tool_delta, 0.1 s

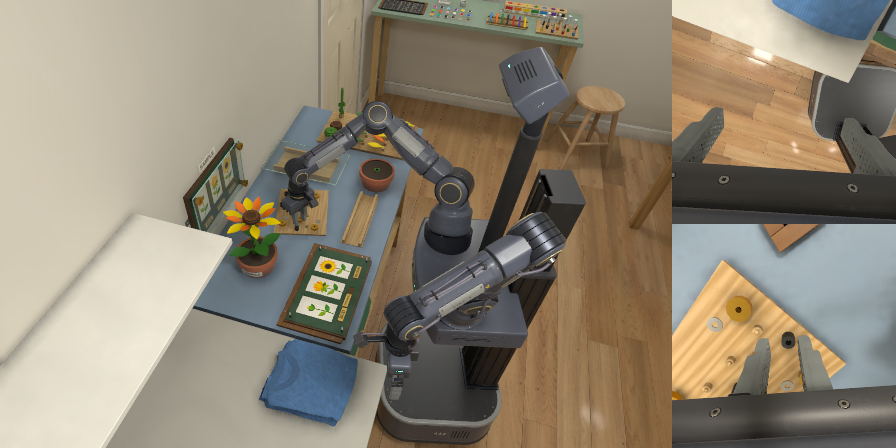R -101 1269 1239, 0 100 0, -72 0 -70, 25. L 160 1081 564, 0 100 0, 4 0 100, 110. Base. Camera 1335, 2 72 69, 100 -2 0

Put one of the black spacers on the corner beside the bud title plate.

R484501505501500502500 L500500500 B500500500
